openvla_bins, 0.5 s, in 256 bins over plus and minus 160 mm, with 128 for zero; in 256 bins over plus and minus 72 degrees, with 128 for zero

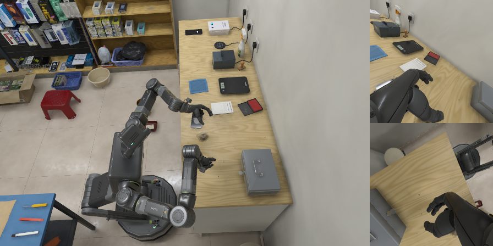R 153 219 1372, 82 -2 58, -41 68 60, 22, tips 15 28 125, 24 65 126, 6 65 125, -10 40 66, -21 39 60. L 135 -28 1520, 64 76 15, -57 59 -57, 80, tips 15 0 124, 24 -94 126, 6 -95 125, -10 -40 66, -22 -39 60. Base. Camera 2275, -5 -58 -81

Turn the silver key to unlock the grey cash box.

128 128 128 128 128 128 58 128 128 128 128 128 128 128 128 128 128 128 128 128 128 128 128 128 128 128 128 128 212 128 128 128 128 128 128 128 128 128 128 128 128 128 128 128 160 71 127
